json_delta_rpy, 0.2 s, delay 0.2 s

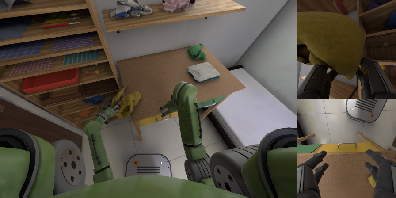R 403 -141 916, 14 4 -99, -29 96 0, 100, tips 18 -58 147, 18 58 147, -18 57 147, -18 -58 147. L 501 240 852, 87 -22 -45, 25 97 1, 2, tips 19 10 146, 18 -8 145, -18 -8 147, -18 10 148. Base. Head 0 57. Camera 111 -1 1523, 53 0 -85, 0 -100 0

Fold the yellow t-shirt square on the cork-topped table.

{"right": {"grip": 0.80}, "left": {"position": {"x": -3.9, "y": 4.1, "z": 0.3}, "rotation": {"roll": 0.1, "pitch": -0.1, "yaw": -0.5}, "grip": 0.00}}
